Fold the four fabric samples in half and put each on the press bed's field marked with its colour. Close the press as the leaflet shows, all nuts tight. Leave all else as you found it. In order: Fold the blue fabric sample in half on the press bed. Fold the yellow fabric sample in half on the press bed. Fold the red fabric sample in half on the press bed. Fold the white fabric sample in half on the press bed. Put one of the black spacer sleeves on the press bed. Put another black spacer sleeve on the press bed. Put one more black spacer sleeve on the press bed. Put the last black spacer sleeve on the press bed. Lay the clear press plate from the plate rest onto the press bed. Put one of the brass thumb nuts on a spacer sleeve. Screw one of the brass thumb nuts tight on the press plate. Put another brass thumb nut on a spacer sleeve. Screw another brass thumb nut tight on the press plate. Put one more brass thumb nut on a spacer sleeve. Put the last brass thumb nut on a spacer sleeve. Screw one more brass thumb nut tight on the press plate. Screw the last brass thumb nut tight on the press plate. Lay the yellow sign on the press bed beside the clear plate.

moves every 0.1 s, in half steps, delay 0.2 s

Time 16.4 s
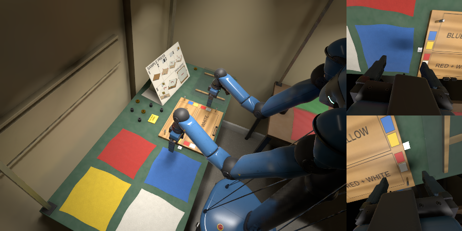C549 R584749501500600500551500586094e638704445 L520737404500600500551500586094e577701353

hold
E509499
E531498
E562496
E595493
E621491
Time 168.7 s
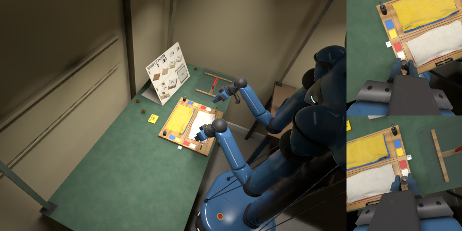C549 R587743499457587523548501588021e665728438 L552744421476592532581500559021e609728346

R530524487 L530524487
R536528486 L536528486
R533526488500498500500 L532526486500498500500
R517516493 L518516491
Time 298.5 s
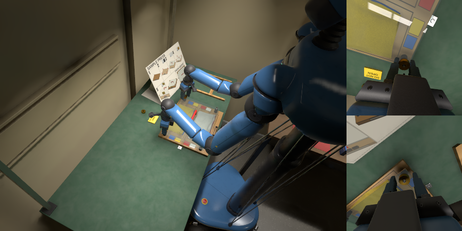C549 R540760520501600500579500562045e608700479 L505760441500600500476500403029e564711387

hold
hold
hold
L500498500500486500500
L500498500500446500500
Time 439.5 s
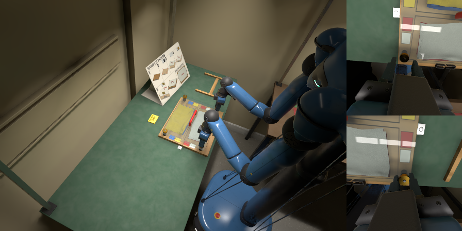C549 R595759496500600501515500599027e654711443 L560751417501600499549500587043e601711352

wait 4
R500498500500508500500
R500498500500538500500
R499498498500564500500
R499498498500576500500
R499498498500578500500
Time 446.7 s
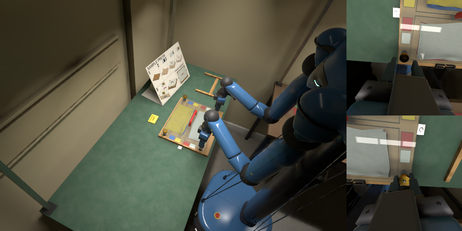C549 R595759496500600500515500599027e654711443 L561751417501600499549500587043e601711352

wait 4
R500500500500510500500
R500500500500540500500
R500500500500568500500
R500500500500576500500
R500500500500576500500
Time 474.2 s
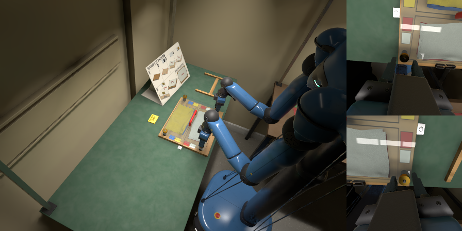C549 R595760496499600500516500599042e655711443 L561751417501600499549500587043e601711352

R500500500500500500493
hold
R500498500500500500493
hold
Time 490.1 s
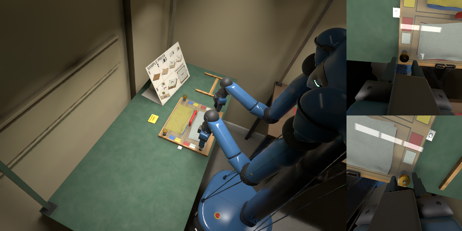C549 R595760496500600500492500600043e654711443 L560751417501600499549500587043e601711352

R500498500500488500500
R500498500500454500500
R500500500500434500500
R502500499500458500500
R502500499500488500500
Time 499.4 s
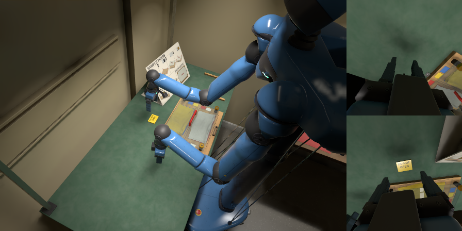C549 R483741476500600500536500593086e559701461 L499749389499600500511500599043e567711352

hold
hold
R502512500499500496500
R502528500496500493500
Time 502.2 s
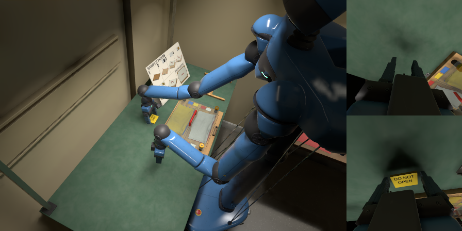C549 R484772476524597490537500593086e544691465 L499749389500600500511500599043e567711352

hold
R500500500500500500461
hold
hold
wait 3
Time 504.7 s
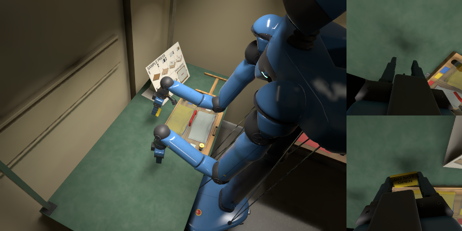C549 R490743470468595502525507597069e584710456 L499749389500600500511500599043e567711352

R517476484505496528500
R517478484505494528500
R518478481505494528500
R522478478505496528500
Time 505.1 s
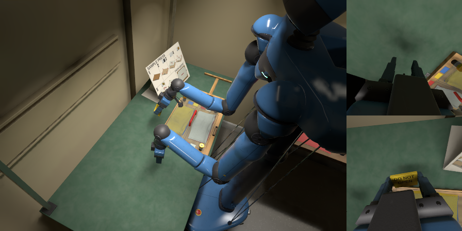C549 R493738467451587504520507598069e598712453 L499749389500600500511500599043e567711352

R523478476507496527500
R523480476507496527500
R525482476505494528500
R525484474505494528500
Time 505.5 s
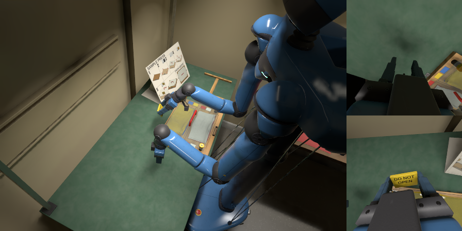C549 R497733462434575505515507599069e615711452 L499749389500600500511500599043e567711352

R526488473505496528500
R528490471505496528500
R533492467505494528500
R537496464507494527500
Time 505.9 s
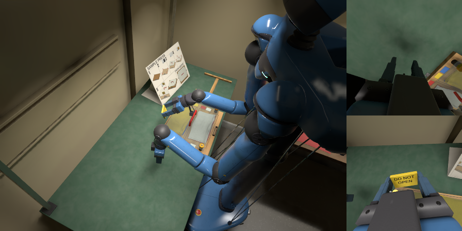C549 R503730456420559505511506599069e631706453 L499749389500600500511500599043e567711352

R537498464507496527500
R535498465504496526500
R533500465503496522500
R531504468503496520500
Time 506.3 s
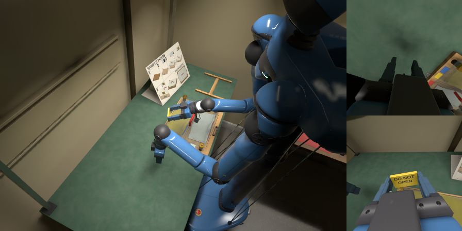C549 R512729448408539504506503600069e644700462 L499749389500600500511500599043e567711352

R525504474504496518500
R518502481503498514500
R510500489
R503500497499500502500
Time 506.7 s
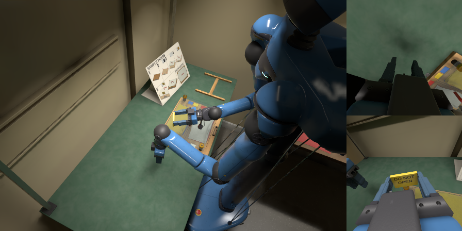C549 R517730442404528502503500600069e644697474 L499749389500600500511500599043e567711352

R500498500
hold
hold
B495500495
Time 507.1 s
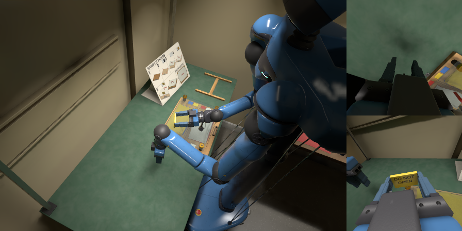C549 R518730441403526502502501600069e644697475 L499749389500600500511500599043e567711352

B484500483
B470500467
B457500454
B448501445
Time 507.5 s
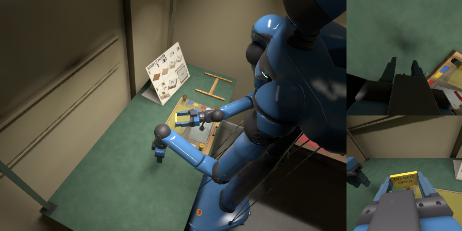C549 R525731445404527507508501600069e655697471 L503750393500600500517500599043e571711353

B442502439
B441502437
B444502439
B451501446
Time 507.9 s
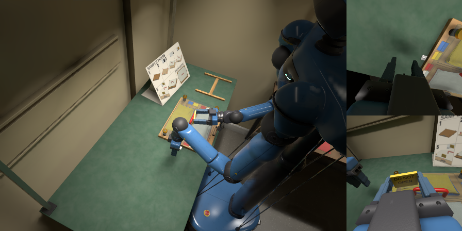C549 R557730451406526522523501597069e692697454 L527749403499600500532500595043e588711353

B461501456
B473500470
B486500485
hold
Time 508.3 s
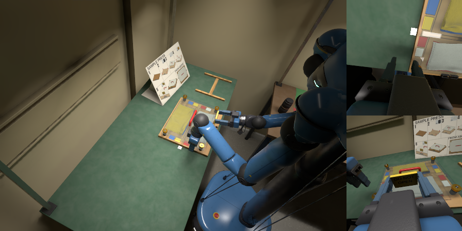C549 R585729451410526536538501593069e716697437 L548749409499600500546500589043e599711351

hold
hold
hold
hold
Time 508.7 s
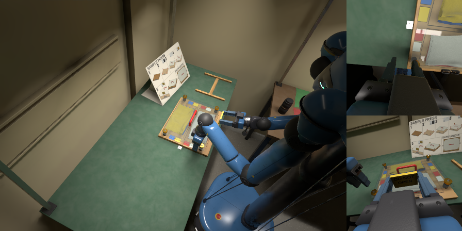C549 R587730452411526538539501592069e717697436 L549750410500600500547500588043e600711351

hold
hold
hold
hold
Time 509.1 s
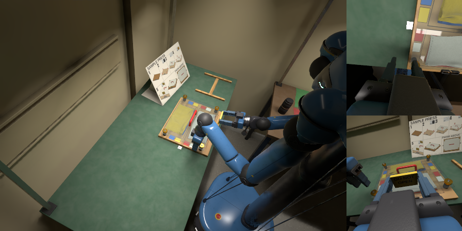C549 R588730451411526538539501592069e717697436 L550749410500600500547500588043e600711351

R498512501
R502524499
R503540500
R501554502
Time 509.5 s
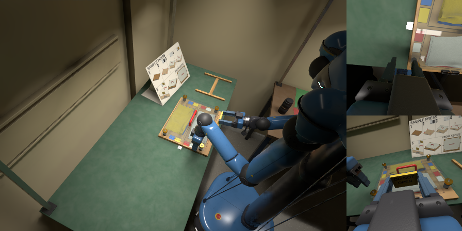C549 R587732452411526538539501592069e717698436 L550749410500600500547500588043e600711351

R501562502
R500562500
R498560501502502499500
R501558502
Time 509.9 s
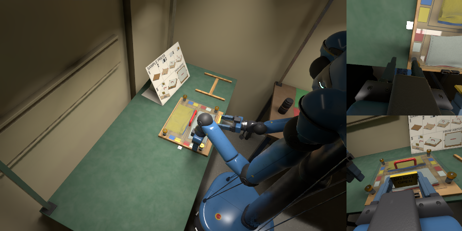C549 R587744452411526538539501592069e713700435 L550749410500600500547500588043e600711351

R501544502
R503528500
R500512500
hold
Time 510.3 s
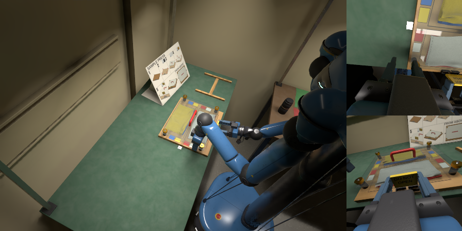C549 R587755452411526539540500592069e709702436 L550749410500600500547500588043e600711351

R500500500
hold
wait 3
R503502500
hold
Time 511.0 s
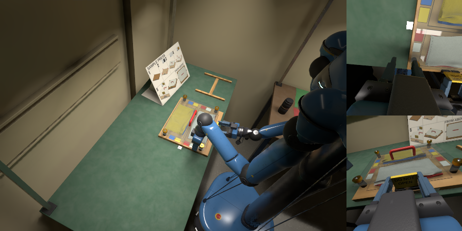C549 R587756452411526539540500592069e709702436 L550749410500600500547500588043e600711351

hold
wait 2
R502500499
R503500500
R503500500
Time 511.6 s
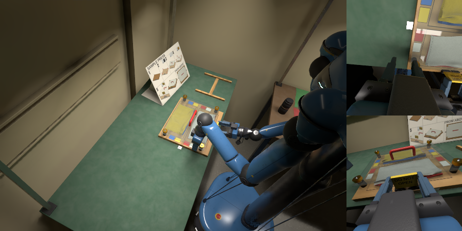C549 R588756452411526539540500592069e709702436 L550749410500600500547500588043e600711351

hold
hold
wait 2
R500500500
R500502500
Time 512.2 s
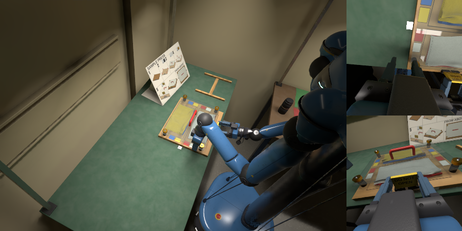C549 R588756452412526539540500592069e709702436 L550749410500600500547500588043e600711351

hold
R499502498
R499504498
R500504500
hold
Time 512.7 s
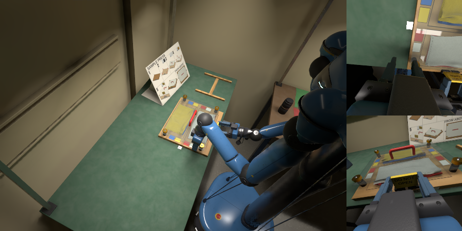C549 R588757452412526539540500592069e709702436 L550749410500600500547500588043e600711351

R500502500
R500504500
hold
R500502500
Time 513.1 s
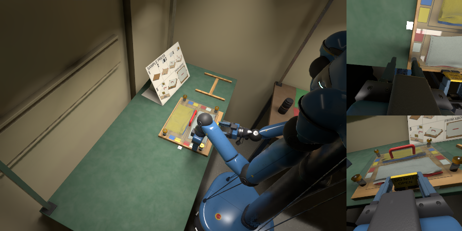C549 R588758452412526539540500592069e708702436 L550749410500600500547500588043e600711351

R500504500
hold
R500502500
R500504500
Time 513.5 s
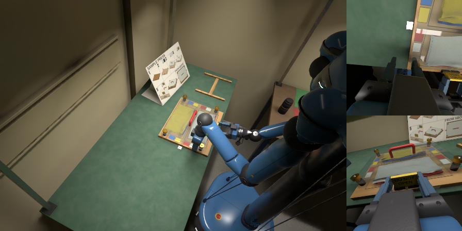C549 R588758452412526539540500592069e708702436 L550749410500600500547500588043e600711351

hold
R500502500
hold
R502504499
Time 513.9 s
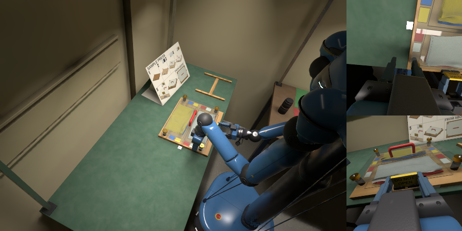C549 R588759452412526539540500592069e708702436 L550749410500600500547500588043e600711351

hold
R500506500
R500500500
hold
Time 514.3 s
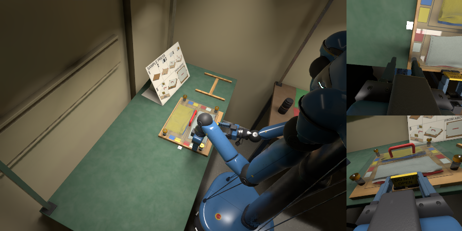C549 R588759452411525539540500592069e708702436 L550749410500600500547500588043e600711351

R500500500500500500500
hold
hold
hold
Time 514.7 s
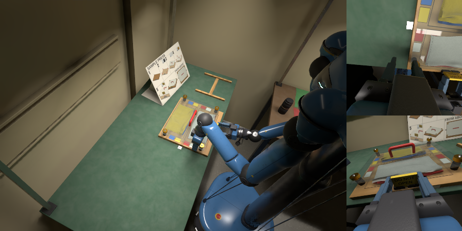C549 R588759452411525539540500592069e708702436 L550749410500600500547500588043e600711351

R500500500499500498521
hold
hold
hold
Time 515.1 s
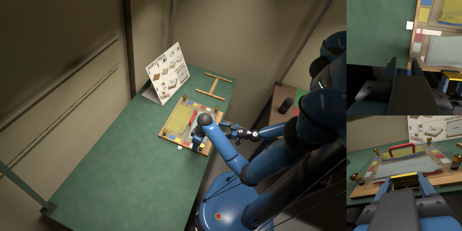C549 R588759452412526539540500592069e708702436 L550749410500600500547500588043e600711351

hold
hold
hold
hold
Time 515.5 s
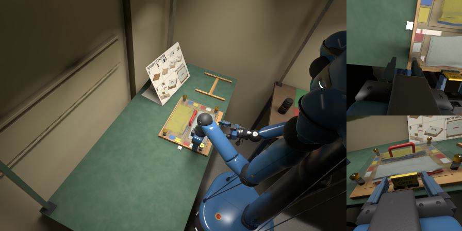C549 R588759452412526539540500592090e708702436 L550749410500600500547500588043e600711351

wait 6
R502494499 L498496497501500502500
R503482498 L495490493502500506500
R508468497 L492482486504500509500
R509454496 L489476481506500513500
R510446498 L486470476506500515500
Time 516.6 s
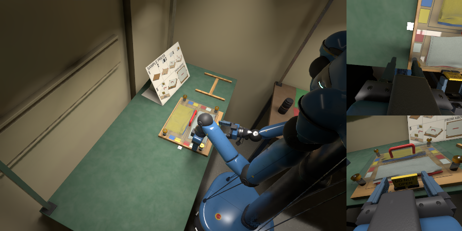C549 R589755452412526539540500592090e710701436 L549747408496600502547500588043e601711349

R508440501 L483464473507500517500
R505436504 L482464471508500519500
R503436505 L483466473507500517500
R503438505 L484468474506500515500
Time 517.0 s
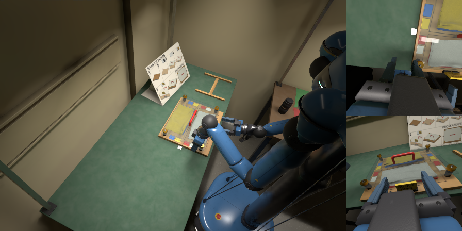C549 R590744452412526539540500592090e716698437 L546741403485599507547501588043e606712344

R503436508 L484470477506500515500
R504440509 L485472479506500515500
R501448509 L489476481505500514500
R502460506 L492482486502500510500
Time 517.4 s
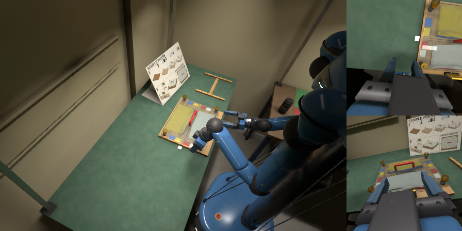C549 R591730453412526539540500592090e721695435 L542734398473595512547502588043e610711339

R502470506 L494488492503500508500
R501482504 L497494495
R500492503 L499498498501500502500
hold
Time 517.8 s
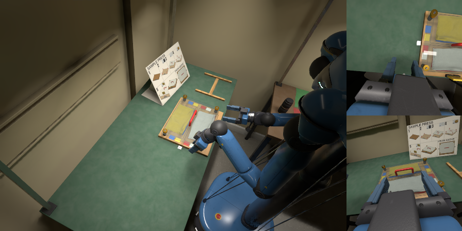C549 R592722454412526539540500592090e723694432 L541730395466593515547503588043e613711337

hold
hold
hold
hold
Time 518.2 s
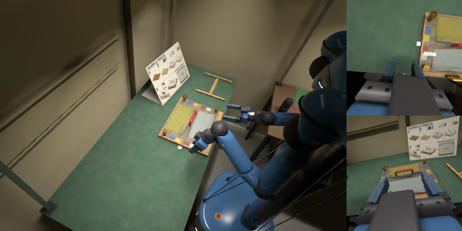C549 R592721455412526539540500592090e723694432 L540730395466593515547503588043e613711337

hold
hold
hold
hold
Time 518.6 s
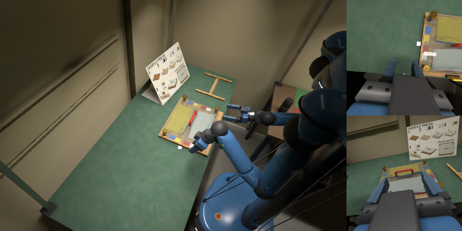C549 R592721455412526539540500592090e723694432 L540730395466593515547503588043e613711337

hold
hold
hold
hold
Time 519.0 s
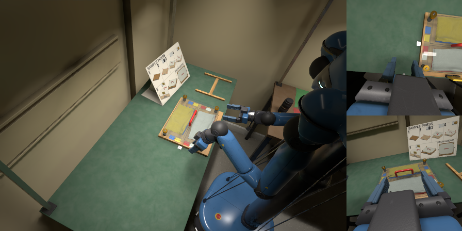C549 R592721455412526539540500592090e723694432 L540730395466593515547503588043e613711337

done
